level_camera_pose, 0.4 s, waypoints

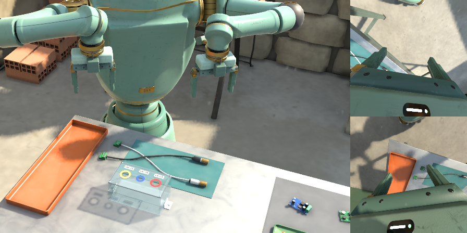R -193 801 1162, 0 100 0, 98 0 18, 92. L 158 839 1228, 0 100 0, 96 0 29, 110. Camera 965, 3 61 79, 100 -5 0
R452700541500600500598500518092 L540710557500600500596500529110

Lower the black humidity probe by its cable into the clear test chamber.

R464704535500600500599500487073
